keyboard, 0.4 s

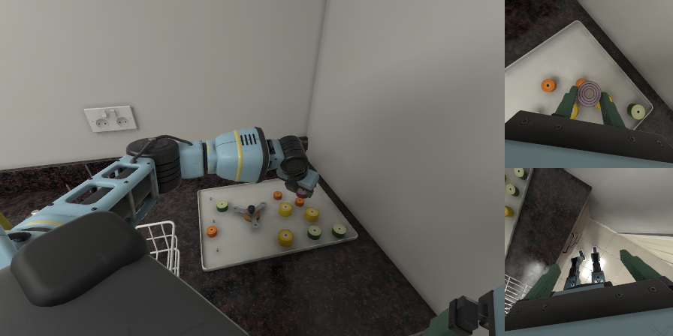R 240 284 60, 9 99 13, 82 0 -57, 110. L 161 465 558, 31 87 38, 78 -1 -63, 42. Base. Head 35 34. Camera 554, 0 56 83, 100 0 0

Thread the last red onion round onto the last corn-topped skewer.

L> a90 r19 s16 q7 x9
